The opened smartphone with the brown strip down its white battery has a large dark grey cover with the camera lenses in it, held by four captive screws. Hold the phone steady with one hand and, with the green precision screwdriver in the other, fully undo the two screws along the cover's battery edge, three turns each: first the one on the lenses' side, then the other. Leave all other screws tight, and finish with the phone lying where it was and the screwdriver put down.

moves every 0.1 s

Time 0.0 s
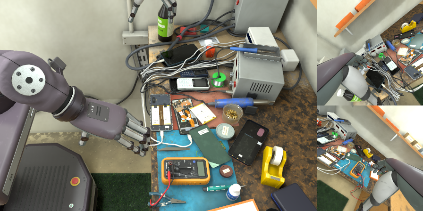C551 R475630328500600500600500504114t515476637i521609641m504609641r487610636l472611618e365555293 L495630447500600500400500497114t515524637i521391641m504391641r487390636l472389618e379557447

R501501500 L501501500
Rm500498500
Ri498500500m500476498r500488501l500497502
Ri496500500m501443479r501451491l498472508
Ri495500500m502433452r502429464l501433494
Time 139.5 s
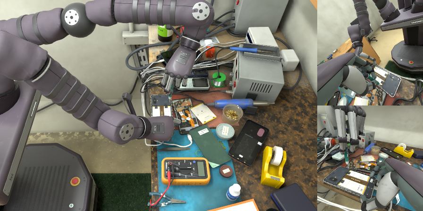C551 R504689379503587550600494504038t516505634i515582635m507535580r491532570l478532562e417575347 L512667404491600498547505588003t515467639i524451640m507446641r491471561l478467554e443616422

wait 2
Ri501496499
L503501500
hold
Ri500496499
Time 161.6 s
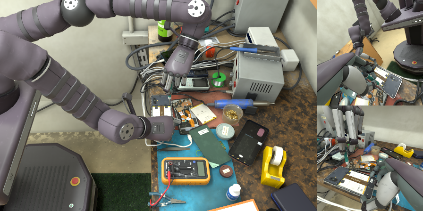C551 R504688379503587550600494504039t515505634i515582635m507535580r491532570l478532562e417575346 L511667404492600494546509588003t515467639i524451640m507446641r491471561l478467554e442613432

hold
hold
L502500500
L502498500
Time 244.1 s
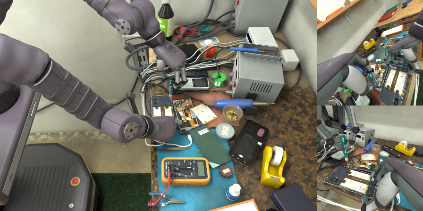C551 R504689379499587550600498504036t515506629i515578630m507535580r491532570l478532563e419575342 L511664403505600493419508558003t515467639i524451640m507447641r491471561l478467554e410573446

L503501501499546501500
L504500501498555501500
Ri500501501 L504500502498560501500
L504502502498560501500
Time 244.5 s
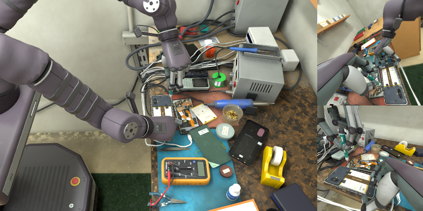C551 R504689380500587550600498504036t515506629i515578630m507535580r491532570l478532563e419575342 L512663403500600491469508595003t515467639i524451640m507447641r491471561l478467554e422592458

L504506501499558501500
L503509500500552501500
L502510499500544501500
L501509498501532502500
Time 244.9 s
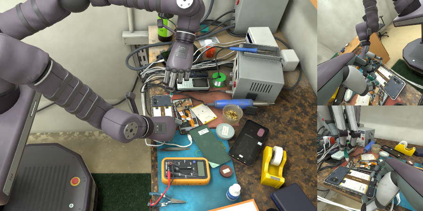C551 R504689379499587550600498504036t515506629i515578630m507535580r491532570l478532563e419575342 L513664403495600492533509594003t515467639i524451640m507447641r491471561l478467554e439611444

L501507499501519502500
hold
hold
Ri499501501
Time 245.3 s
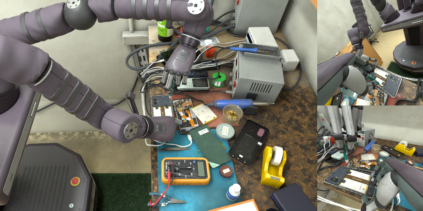C551 R504689379499587550600499504036t515506629i515578630m507535580r491532570l478532563e419575342 L512666404492599493548510587003t515467639i524451640m507447641r491471561l478467554e443617433

hold
L501502499
L501504499
L501505499
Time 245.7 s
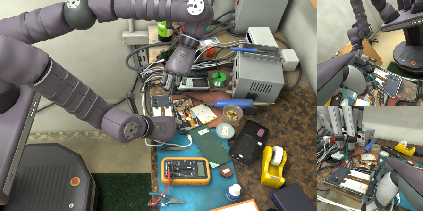C551 R504689379499587550600499504036t515506629i515578630m507535580r491532570l478532563e419575342 L512666403492599494548509587003t515467639i524451640m507447641r491471561l478467554e443617433

L502506499
L502505499
hold
hold
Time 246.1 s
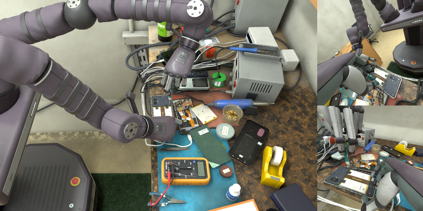C551 R504689379499587550600499504036t515506629i515578630m507535580r491532570l478532563e419575342 L512667403492599494548509587003t515467639i524451640m507447641r491471561l478467554e442617434

L502500500
L502498500
hold
L503500500
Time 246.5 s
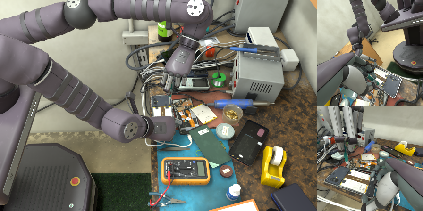C551 R504689379499587550600499504036t515506629i515578630m507535580r491532570l478532563e419575342 L512667403492599494548509587003t515467639i524451640m507447641r491471561l478467554e442617434

hold
L503503500
L503504500
L503505500
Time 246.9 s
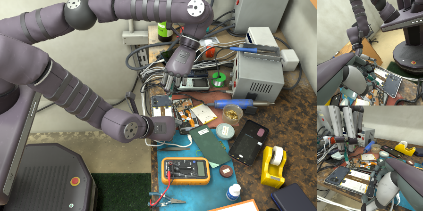C551 R504689379499587550600499504036t515506629i515578630m507535580r491532570l478532563e419575342 L512667403492599494548509587003t515467639i524451640m507447641r491471561l478467554e443617433

hold
Ri499502500 L502503500
hold
hold
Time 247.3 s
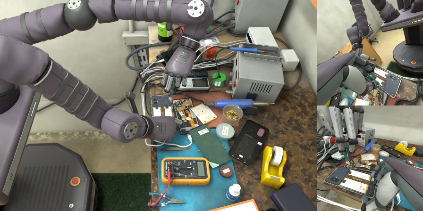C551 R504689380499587550600499504036t515506629i515579629m507535580r491532570l478532563e419575342 L512667403492599494548509587003t515467639i524451640m507447641r491471561l478467554e443617433

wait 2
Ri500501501
L502503500500499500500
L502503500500492500500
L502503501500485500500
Ri499501502 L501503502499480500500
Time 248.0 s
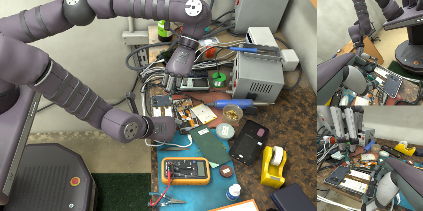C551 R504689379499587550600499504036t515506629i515579630m507535580r491532570l478532563e419575342 L512668403493600493541509591003t515467639i524451640m507447641r491471561l478467554e441615439

L500503501499479500500
L500504501499477500500
Ri499501501 L500503501499475500500
L500503501499472500500
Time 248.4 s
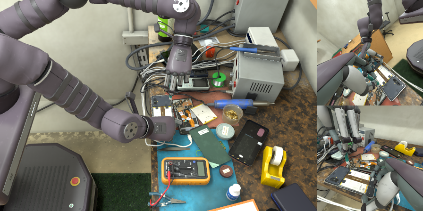C551 R504689379499587550600499504036t515506629i515578630m507535580r491532570l478532563e419575342 L512668403495599491514510599003t515467639i524451640m507447641r491471561l478467554e434607451

L499503500499470500500
L499503500499468500500
L498503501498467499500
L498503501498465499500
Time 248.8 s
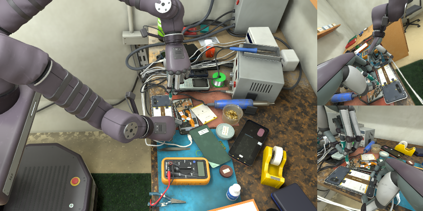C551 R504689379499587550600499504036t515506629i515578630m507535580r491532570l478532563e419575342 L512668403499599489476511596003t515467639i524451640m507447641r491471561l478467554e424596459

L498503500499464499500
L499503499499467500500
L500503499499471500500
L500503499499475500500
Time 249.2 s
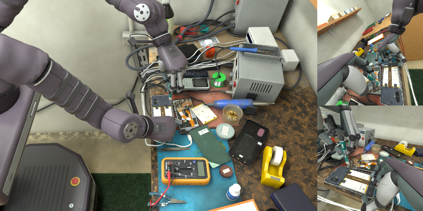C551 R504689379499587550600499504036t515506629i515578630m507535580r491532570l478532563e419575342 L511668403505599488439513578003t515467639i524451640m507447641r491471561l478467554e415583457

L500503499500478500500
L500503499500481500500
L501503499500483500500
L501503498500485500500
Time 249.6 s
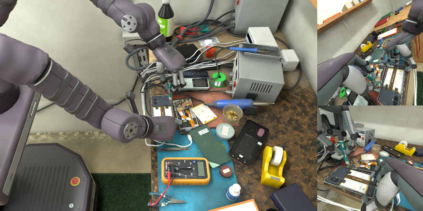C551 R504689379499587550600499504036t515506629i515578630m507535580r491532570l478532563e419575342 L511668403508599488421513560003t515467639i524451640m507447641r491471561l478467554e411575449

L500503498500486500500
Ri500501500 L500503498500487500500
L500503499500487500500
L501503498501487500500
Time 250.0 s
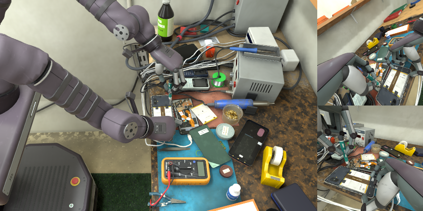C551 R504689379499587550600499504036t515506629i515579630m507535580r491532570l478532563e419575342 L511668403510599489412514545003t515467639i524451640m507446641r491471561l478467554e409569440

L501503498501487500500
L501503497501487500500
Ri499500501 L500503498500487500500
L501503498500486501500
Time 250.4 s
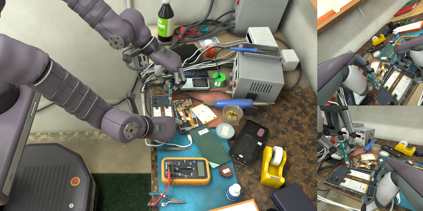C551 R504689379499587550600499504036t515506629i515579630m507535580r491532570l478532563e419575342 L511668403512599490405515529003t514467639i524451640m507446641r491471561l478467554e407565427

L501504499500486501500
L502504498501487501500
L500504498501487500500
L500504497501487500500
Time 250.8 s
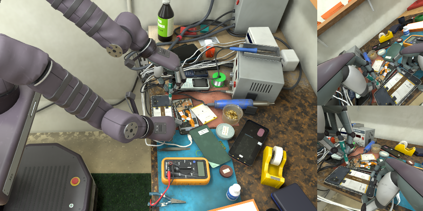C551 R504689379499587550600499504036t515506629i515578630m507535580r491532570l478532563e419575342 L511668403514599492402515512003t514467639i524451640m507446641r491471561l478467554e405564412

L500503497501486500500
L502503497501486501500
L502503497501487501500
Ri499500501 L502504498500487501500
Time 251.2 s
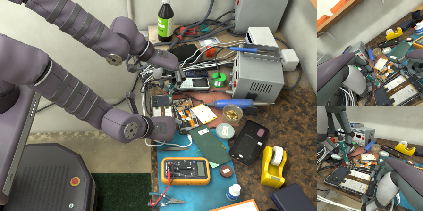C551 R504689379499587550600499504036t515506629i515578630m507535580r491532570l478532563e419575342 L511668403515599494401515495003t514467639i524451640m507446641r491471561l478467554e404566397

L501504498500486501500
L501504497500485501500
L501503496501485500500
L501503496501490500500
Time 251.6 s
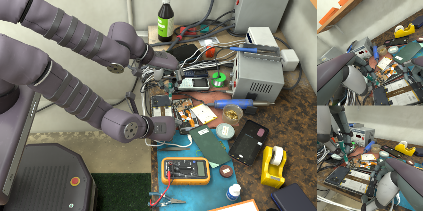C551 R504689379499587550600499504036t515506629i515578630m507535580r491532570l478532563e419575342 L511668403516599496404514477003t513466639i524452639m507446641r491471561l478467554e402571382

hold
hold
hold
hold
L501499499
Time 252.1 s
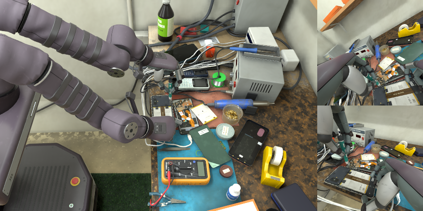C551 R504689379499587550600499504036t515506629i515578630m507535580r491532570l478532563e419575342 L511668403516599497405515473003t513466639i524452639m507446641r491471561l478467554e401573378

L501496498
L501490498
Ri500501501 L502486497
L501488498
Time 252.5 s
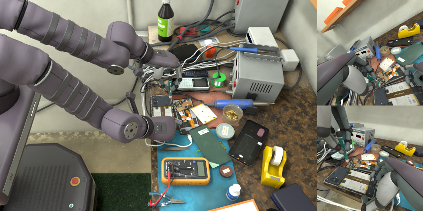C551 R504689379499587550600499504036t515506629i515578630m507535580r491532570l478532563e419575342 L511665402516599497405515473003t515467639i524451640m507446641r491471561l478467554e400572379

hold
Ri499501501
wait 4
L501502501
hold
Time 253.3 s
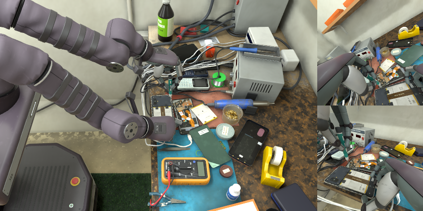C551 R504689379499587550600499504036t515506629i515578630m507535580r491532570l478532563e419575342 L511663402516599498405515473003t515467639i524451640m507446641r491471561l478467554e399571379

hold
hold
R500497499t500504495i500495493 L502501500500502501500
R499490497t500512493i500488493 L502500501500505501500
R498480488 L502498501500508501500
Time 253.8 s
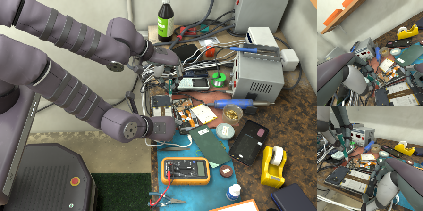C551 R504688379499587550600499504028t515510625i515573625m507535580r491532570l478532563e418574341 L511663402515599497404514476003t515467639i524451640m507446641r491471561l478467554e400570381

R495474478t500509497i501490498 L501498501500510500500
R491470465499499499500t500502499 L502497500500513501500
R489469460497497496500t500501499 L502497501500515501500
R491474470493492489500 L502496501500517501500
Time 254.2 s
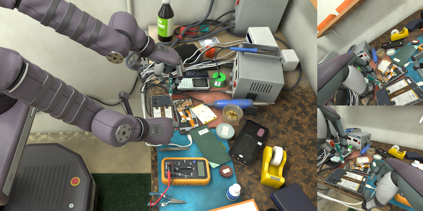C551 R501677368500587549600497505016t515518622i516563623m507535580r491532570l478532563e412566328 L511662402513599496401513490003t515467639i524451640m507446641r491471561l478467554e401565393

R495482485489487482500t501502500 L502495502499518501500
R498488498486483477500t501503500e482492528 L502495502499519501500
R500491501485483475500t500501500i500497499m500500499r500500499l500500499 L503494503499520501500
R500491502485483474500i500499500m500501500r501500500 L503494501500520501500
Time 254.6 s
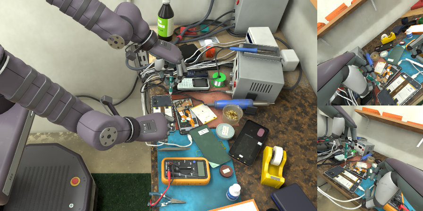C551 R500671364516592536593474525013t516521621i516562623m507535580r491532570l478532563e405562334 L511660403511599493402512514003t515467639i524451640m507447641r491471561l478467554e402562413

R500491501485483474500t500501500r500499500 L503493502500520501500
R499492501485482475500i500501500r500500501 L503493500500520501500
R499492500485483475500 L503492501499520501500
R499493500485483475500e495502517 L503491499499520501500
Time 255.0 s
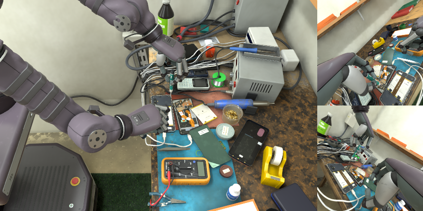C551 R500667364539589525573454550012t516522621i516562623m507536580r491532571l478532562e402563342 L512657403507599491408510538003t515467639i524451640m507447641r491471561l478467554e405564431

R499493500485483474500e498504517 L503491498499520501500
R499494499485482474500m500499500r500500499e500505514 L502490496499520500500
R500494498485482475500e503505510 L502491496499519500500
R500494498485483475500 L502490496499519500500
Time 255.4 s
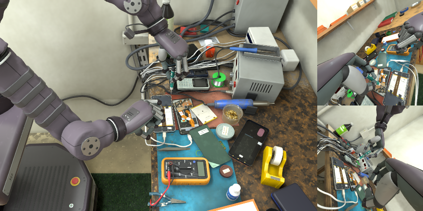C551 R501663363561576520543447573012t516522621i516562622m507535580r491532570l478532562e403565347 L512653402505599489420510559003t515467639i524451640m507447641r491471561l478467554e408569440

R500494499485483475500 L503490496499520501500
R500494498485483474500 L503490496499520501500
R500495498485482475500 L502490494499519500500
R501495497485482475500e512510507 L502492485500516500500
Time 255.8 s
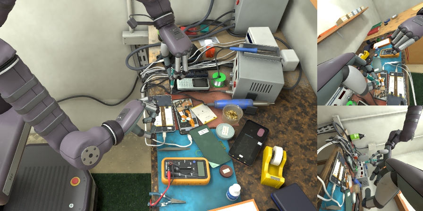C551 R501660363579557522509455589012t516522621i516562622m507535580r491532570l478532562e406567350 L512649400501599488437511577003t515467639i524451640m507447641r491471561l478467554e412573444

R501495497486482475500l500500501e513512508 L502495475500513500500
R502495497486483475500 L502499467500508501500
R502495497486483475500 L502501464
R502495497486484476500 L502502463
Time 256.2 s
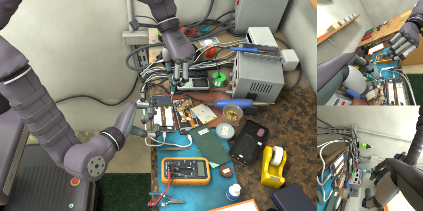C551 R502656362588536532477474594012t516522621i516562622m507535580r491532570l478532563e411572352 L512647390500599487447510584003t515467639i524451640m507447641r491471561l478467554e416576441

R502495497487485478500 L502503465
R502497497489487481500 L501503467
R503497498491489485500e508508504 L501503468
R502499498494493491500 L502502472
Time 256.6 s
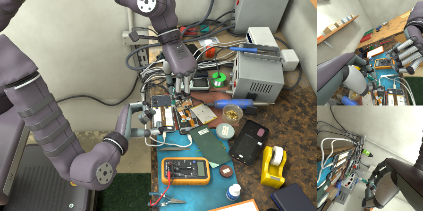C551 R502653362588519543457496590012t516522621i516562622m507535580r491532570l478532563e415576354 L513647378499599487447510584003t515467639i524451640m507447641r491471561l478467554e418576435

L502502475
L502502478
R503501501 L501502481
R509503504 L501502488
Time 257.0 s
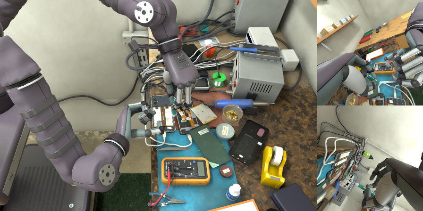C551 R503653362588517545454500589012t516522621i516562622m507535580r491532570l478532563e416577354 L513648369499599488447510584003t515467639i524451640m507447641r491471561l478467554e420576431

R516504507
R520505510
R522505511
R521505510
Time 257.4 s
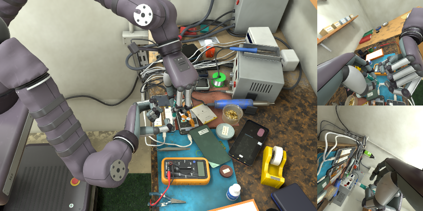C551 R509654365588517545454500589012t516522621i516562622m507535580r491532570l478532563e418579355 L513648368500599488447510584003t515467639i524451640m507447641r491471561l478467554e420576430

R520505509
R517505508e505509505
R514504507
R509502504
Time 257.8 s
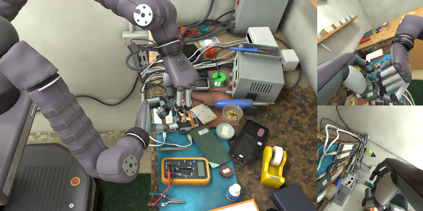C551 R515655368588517545454500589012t516522621i516562622m507535580r491532570l478532563e421583356 L513648368500599487447510584003t515467639i524451640m507447641r491471561l478467554e420576430

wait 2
R501502500
hold
Rt500505500i500495500
hold
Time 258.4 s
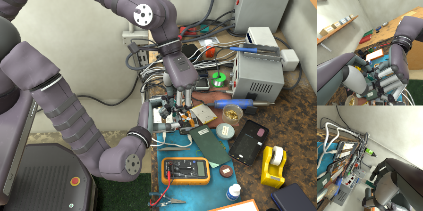C551 R516655369588517545455500589009t516524622i516560623m507535580r491532570l478532563e421583356 L513648368500599487447510584003t515467639i524451640m507447641r491471561l478467554e420576430

hold
Ri501495500
Ri501495500
Rt501501500i501495500
